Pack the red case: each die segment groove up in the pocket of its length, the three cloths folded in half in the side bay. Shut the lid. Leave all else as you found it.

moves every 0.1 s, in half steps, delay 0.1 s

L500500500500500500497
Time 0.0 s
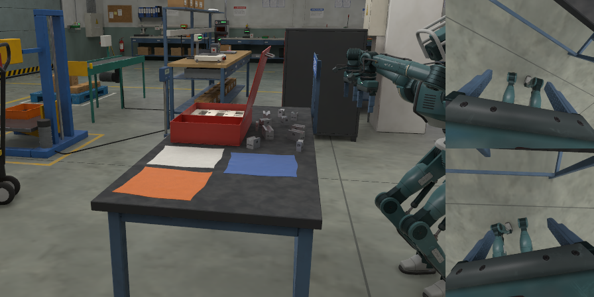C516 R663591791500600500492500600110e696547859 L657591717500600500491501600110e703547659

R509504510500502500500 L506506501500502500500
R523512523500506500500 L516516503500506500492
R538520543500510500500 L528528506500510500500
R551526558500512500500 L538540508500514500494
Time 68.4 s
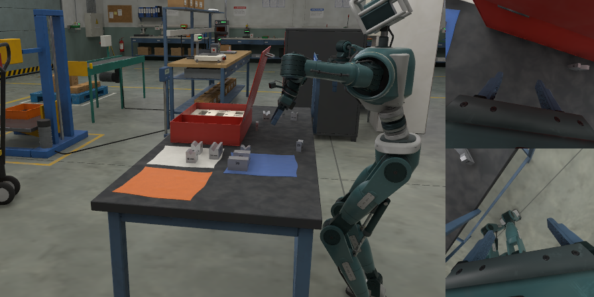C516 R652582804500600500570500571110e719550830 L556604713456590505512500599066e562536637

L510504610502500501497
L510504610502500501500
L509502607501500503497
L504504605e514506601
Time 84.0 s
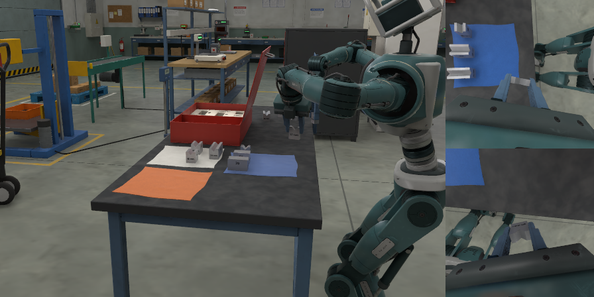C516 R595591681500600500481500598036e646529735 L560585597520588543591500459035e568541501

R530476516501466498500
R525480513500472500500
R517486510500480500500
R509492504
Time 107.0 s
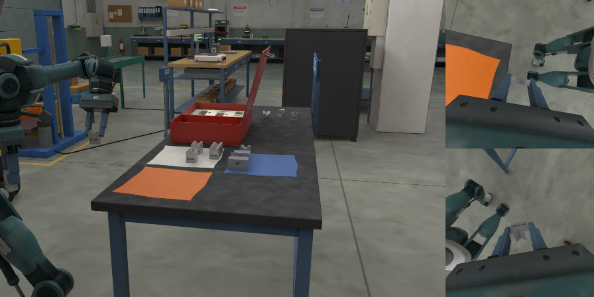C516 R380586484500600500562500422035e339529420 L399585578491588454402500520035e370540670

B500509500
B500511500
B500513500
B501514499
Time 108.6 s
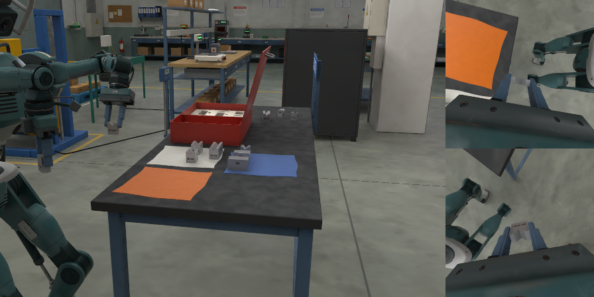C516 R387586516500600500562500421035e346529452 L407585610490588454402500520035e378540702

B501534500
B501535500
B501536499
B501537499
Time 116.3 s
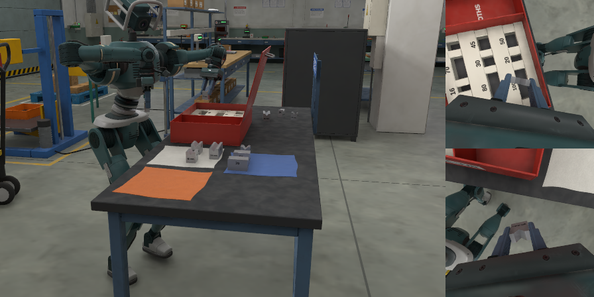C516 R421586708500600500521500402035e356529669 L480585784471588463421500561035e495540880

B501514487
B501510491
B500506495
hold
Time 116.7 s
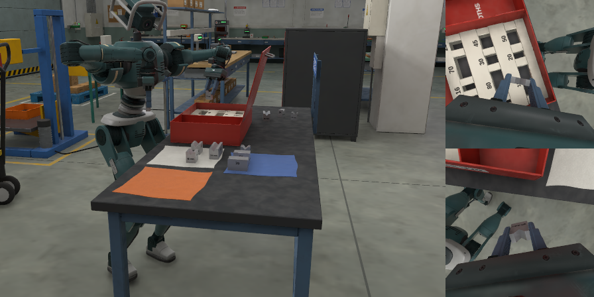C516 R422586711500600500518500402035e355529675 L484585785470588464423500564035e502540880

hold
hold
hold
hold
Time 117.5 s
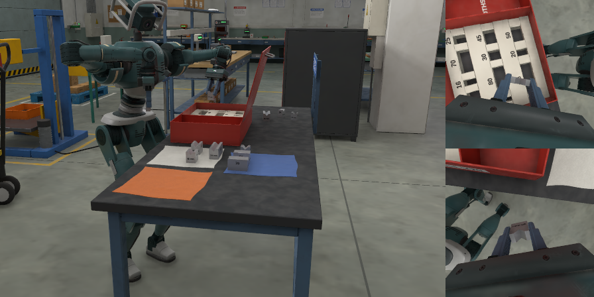C516 R422586712500600500517500401035e355529676 L486586786472588462420500560035e501541882

L541518525500462500500
L543520526500464500500
L543520526500464500500
L540520524500464500500
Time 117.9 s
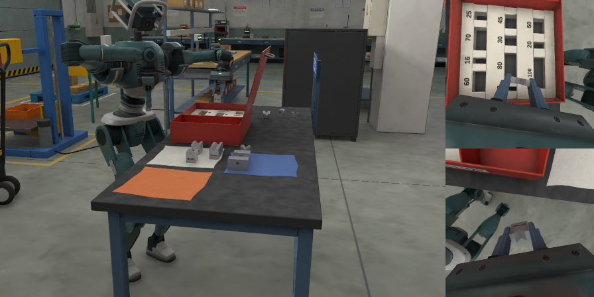C516 R422586712500600500517500401035e355529676 L496591792484588456406500534035e495545890

L529528519500474500500
L517536512500486500500
L509538504500494500500
L504530502
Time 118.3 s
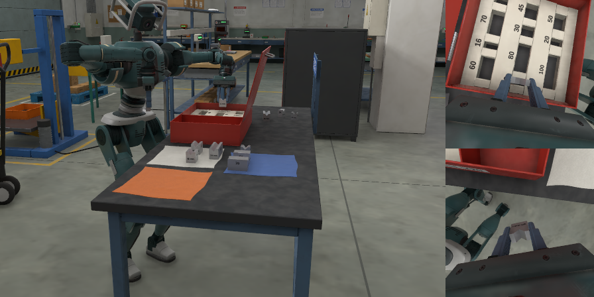C516 R422586712500600500517500401035e355529676 L501598796491588454402500518035e491547895

L500516500
hold
L500500500
hold
L500500500
L498500499
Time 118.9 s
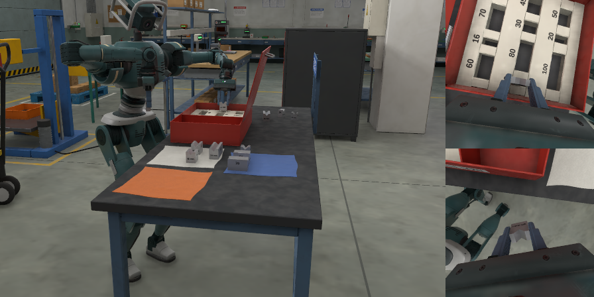C516 R422586712500600500517500401035e355529676 L501601796491588454402500518035e491547895

L498502499
L498506499
L496508500
L496508500
L496508500
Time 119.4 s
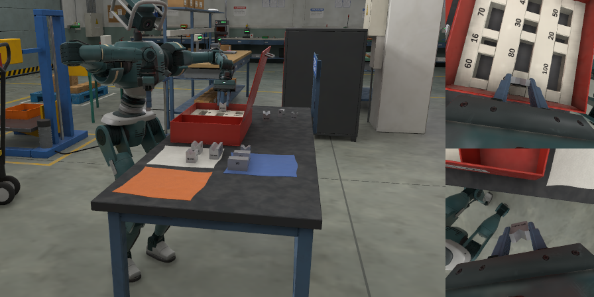C516 R422586712500600500517500401035e355529676 L501602796491588454402500518035e491547894

L498510499
L498510499
L498514499
L498518499501500498500
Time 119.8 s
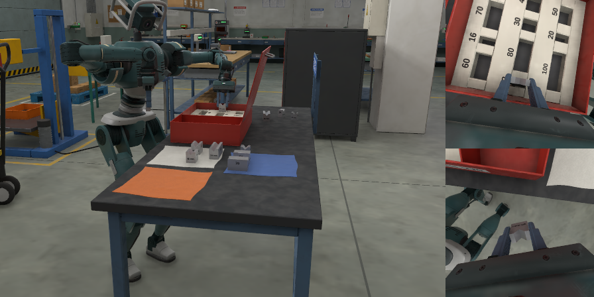C516 R422586712500600500517500401035e355529676 L500603796491588454402500518035e491547895

L500520500
L500524500
hold
L498526499
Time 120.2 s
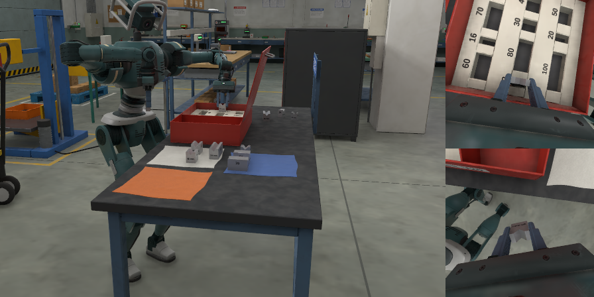C516 R421586712500600500517500401035e355529676 L500603796492588453402500518035e491547895

hold
hold
L497514501
L497500501
L497478501
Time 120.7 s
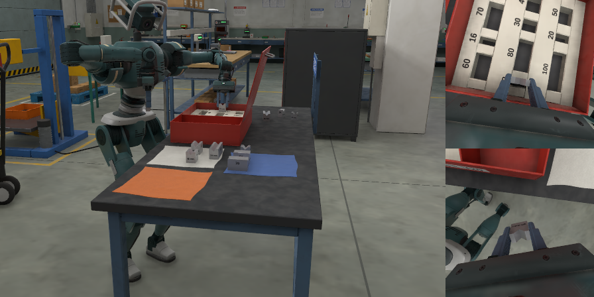C516 R422586712500600500517500401035e355529676 L501603796492588453402501518035e491547895

L498454499
L500452500
L500466500
L500482500
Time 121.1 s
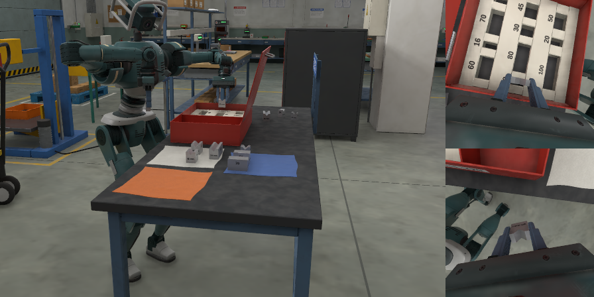C516 R422586712500600500517500401035e355529676 L500596796492588454402501518035e491547895

hold
hold
hold
R506500507500508500500
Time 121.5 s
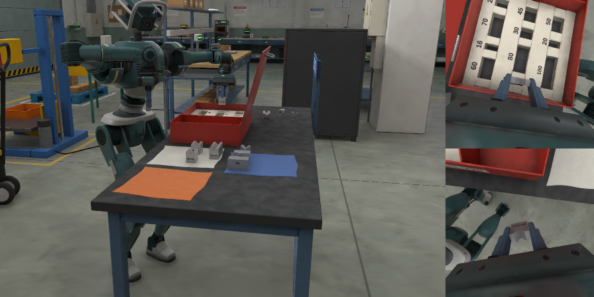C516 R422586712500600500517500401035e355529676 L500594795492588454402501518035e491546895

R513498515500516500500
R520498524500526500500
R526498529500532500500
R527500532500536500500
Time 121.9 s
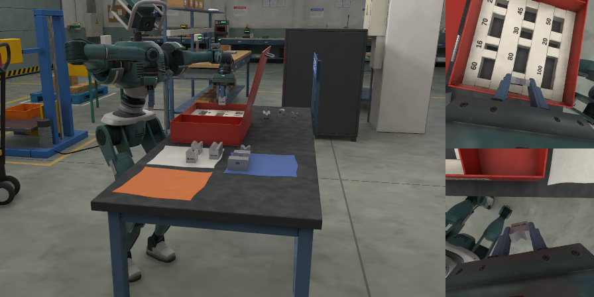C516 R425586716500600500503500400035e360528676 L500594795492588454402501518035e491546895

R529500533500536500500
R529498533500536500500
R529498533500534500500e548478510
R527498532498534499500
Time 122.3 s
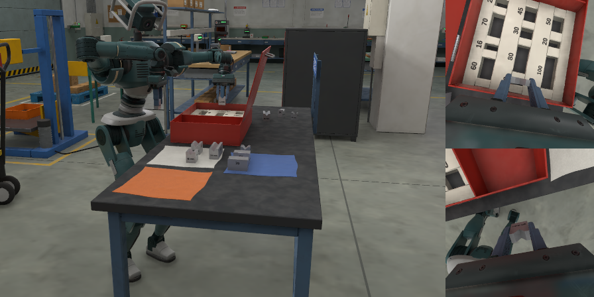C516 R431586723499600500477500403035e370525677 L500594795492588454402501518035e491546895

R527500532498536499500
R527500532501536498500
R527498532501534498500
R527498532500534500500
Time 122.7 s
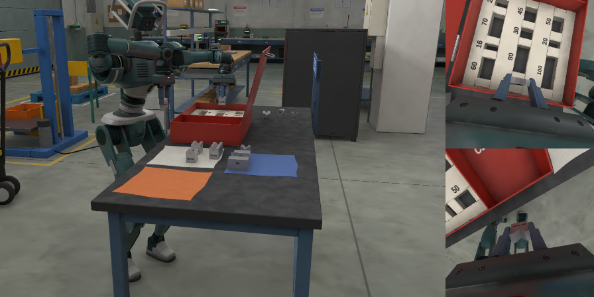C516 R437586730500600500452500412035e380521679 L500594795492588454402501518035e491546895

R527498532500536500500 L499498502
R529500533500536500500e542482523
R529500533500536500500
R529502533500536500500
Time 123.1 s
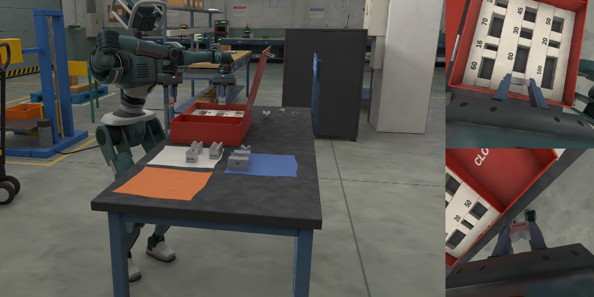C516 R443587737499600500431499427035e389518683 L500594796492588454402501518035e491546895

R531502534501536498500
R533504534501534498500
R536504533500534500500
R536506533500536500500
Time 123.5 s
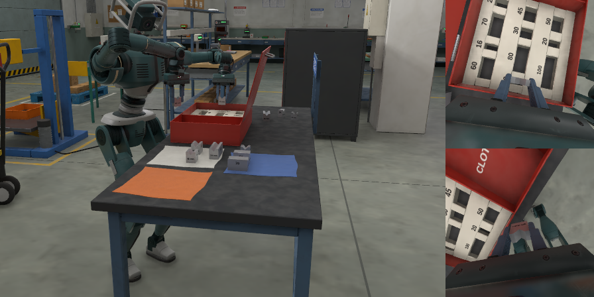C516 R450587744500600500415500448035e398516689 L500594796492588454402501518035e491547895

R535506535500536500500
R535506535498534499500
R536506533498534499500e540490538
R536506533501534498500e535490535
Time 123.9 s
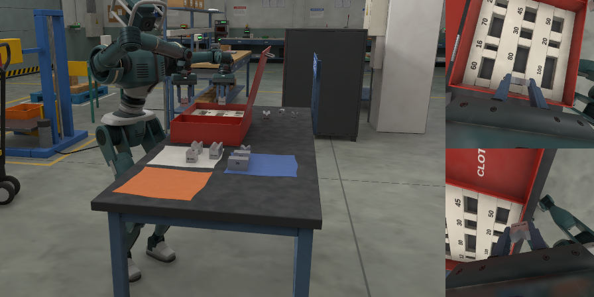C516 R457589752499600499404499472035e408515696 L500594796492588454402501518035e491547895

R537506534501536498500 L500500500
R537506534500536500500
R537506536500536500500
R532510532501534498500
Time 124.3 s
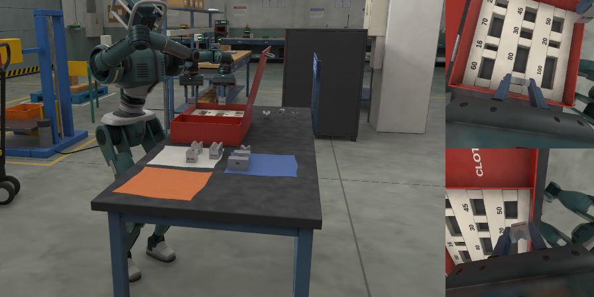C516 R465591759499600500400499498035e416514704 L500594796492588454402501518035e491546895

R527516527501532498500
R520530518500522500500
R512544512
R505542504
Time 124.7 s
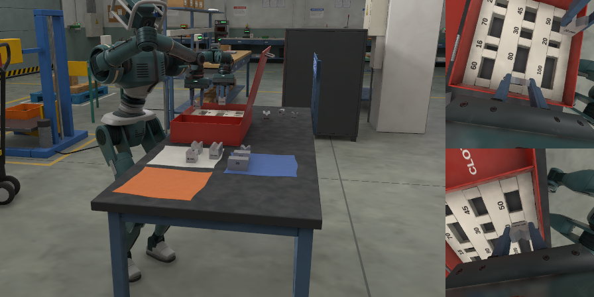C516 R470596764499600500402499518035e422516710 L500594796492588454402501518035e491546895

R500532500
R500516500
hold
hold
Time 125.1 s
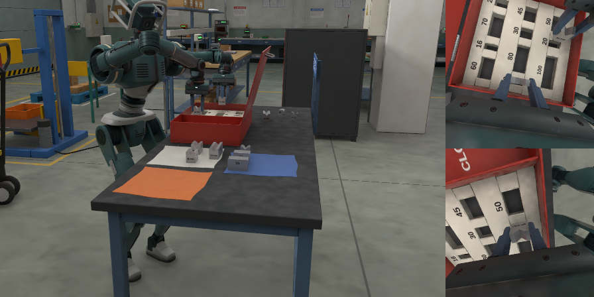C516 R471602765500600500402500518035e425520711 L500594796492588454402501518035e491546895

R498498499
hold
R501500503
R504500506
R504502511
R503504512498502499500
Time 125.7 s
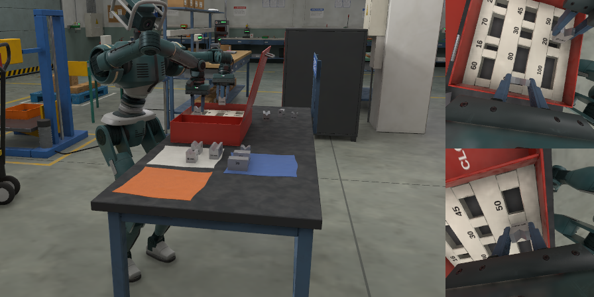C516 R471602765500600500402499517035e425520711 L500594796492588454402500518035e491546895

R504506511
R504508506
R501510503
R499508502
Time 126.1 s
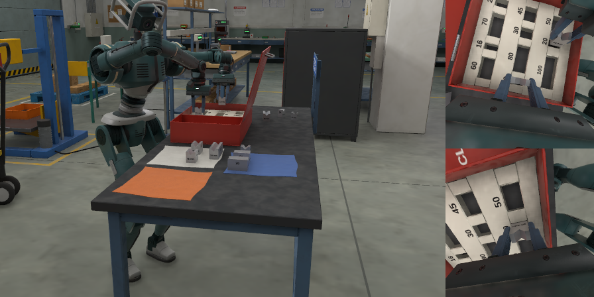C516 R472604767500600499402500518035e427521713 L500594796492588454402500518035e491546895

R500506500
R500506500
hold
R499502497500500500500
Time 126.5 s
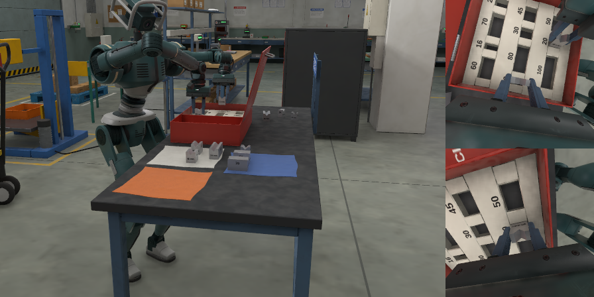C516 R472606768500600500402500518035e427522714 L500594796492588454402501518035e491546895

hold
hold
R499500497
R499504497
R499506497
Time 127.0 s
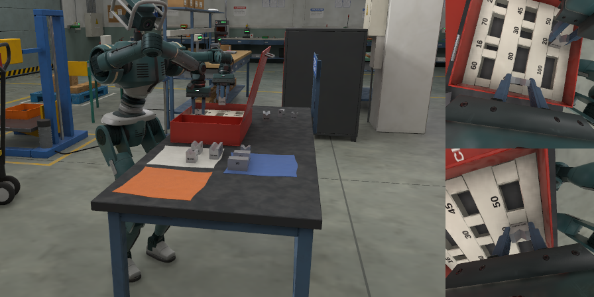C516 R472606768500600500402500518035e427522713 L500594796492588454402500518035e491546895

R499508497
R501510498
R501510498
R499508497
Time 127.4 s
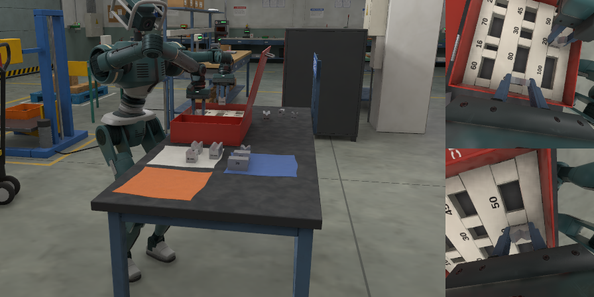C516 R472608768500600500402500518035e427523713 L500594796492588454402501518035e491546895

R499506497
R499504497
hold
R499504497
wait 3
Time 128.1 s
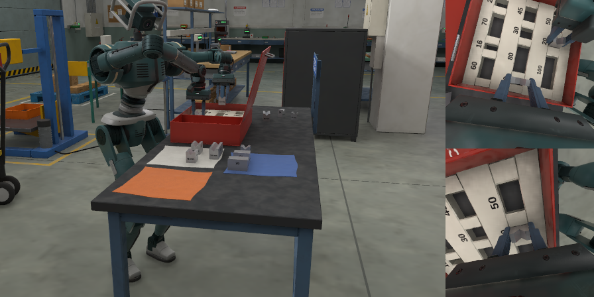C516 R472609768500600500402500518035e428524713 L500594796492588454402501518035e491546895

R499506497
R499508497
R499510497e502498505
R499512497
R499514497
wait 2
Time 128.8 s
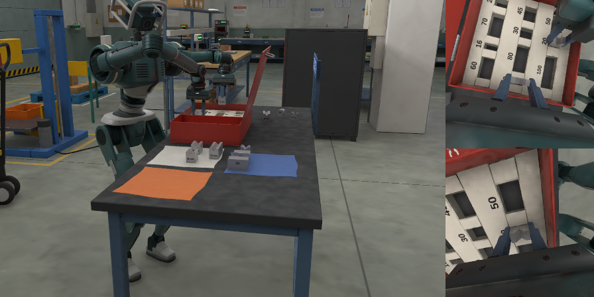C516 R472609768500600500402500518035e428523714 L500594796492588454402501518035e491546895

R499502497497500501512
R499486497497500501520
R497464497
R491444496500502500521
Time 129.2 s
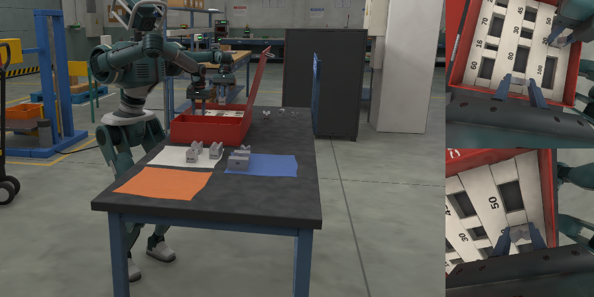C516 R472607768500600500402500518036e428523714 L500594796492588454402500518035e491547895

R477442492
R467446492500500500520
R461454489
R458454490500500500503
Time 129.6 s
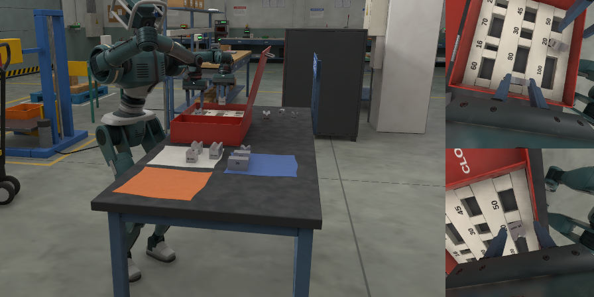C516 R466596766500600500402500519058e423516711 L500594796492588454402501518035e491546895

R458454490
R459458488
R467466492
R476476494
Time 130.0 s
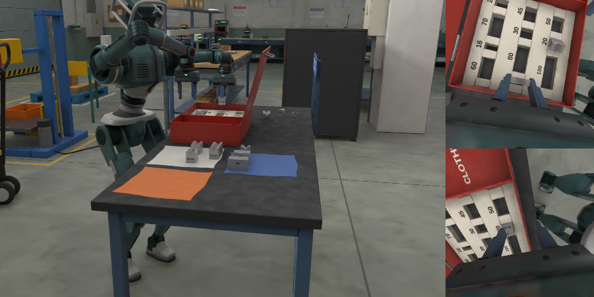C516 R459587764500600499402500519059e415510706 L500594796492588454402500518035e491546895

R488486497e487486499
hold
hold
hold
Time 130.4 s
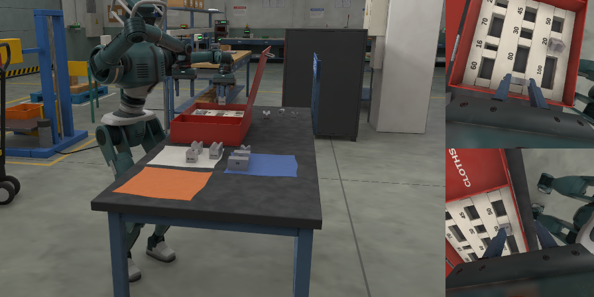C516 R456584763500600499402500519059e412507705 L500594796492588454402500518035e491547895

L500502500
L501506503
L501512507499498502500
L502514510
L501516507
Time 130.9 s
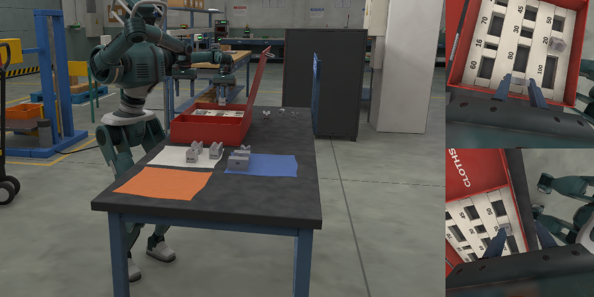C516 R456584763500600499402500519059e412507705 L500595796492588454402500518035e490547895

L500516504
L501516503
L501516503
L500516500
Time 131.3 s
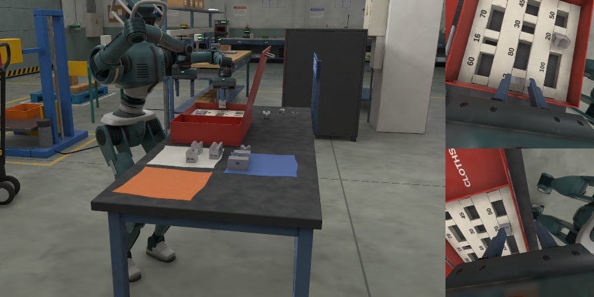C516 R456584763500600499402500519059e412507705 L501599797492588454401500517035e489547896

L500516500
L500514500
L500512500
L500510500
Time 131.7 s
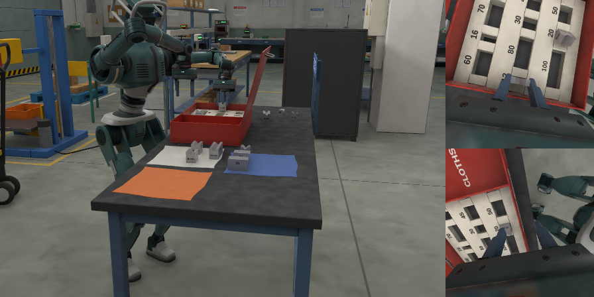C516 R456584763500600499402500519059e412507705 L501602798492588454401500517035e489547896

L500508500
L500506500
L500506500
L500504500
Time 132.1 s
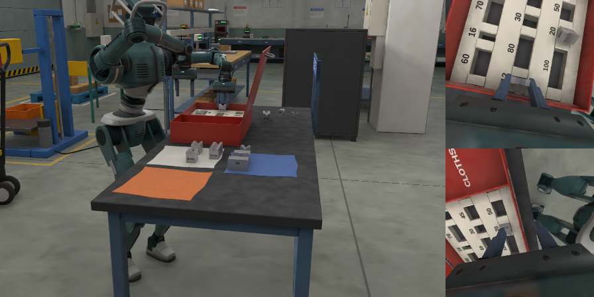C516 R456584763500600499402500519059e412507705 L501604798492588454401500517035e489547896

hold
hold
L500502500
L500504500
L500508500
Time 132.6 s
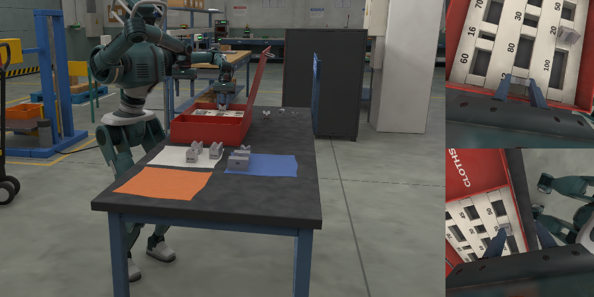C516 R456584763500600499402500519059e412507705 L501605797492588454401500517035e490547896

L500508500
L500508500
L500506500
L500506500
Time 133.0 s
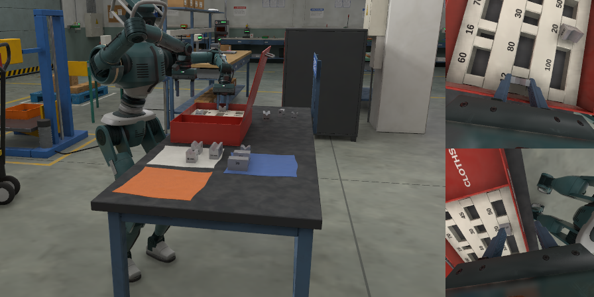C516 R456584763500600499402500519059e412507705 L501607797492588454401500517035e490548896

hold
hold
L500502500500500500520
hold
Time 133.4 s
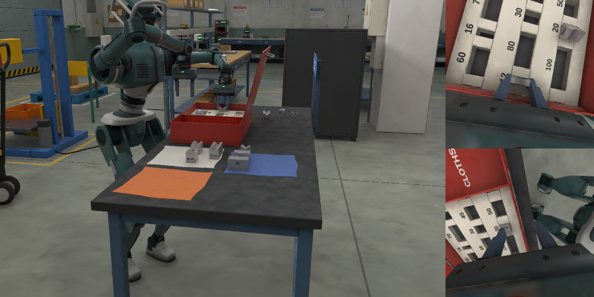C516 R456584763500600499402500519059e412507705 L501608797492588453402500517035e490548896

L500502500
hold
hold
hold
R489500484500498500500 L499480502
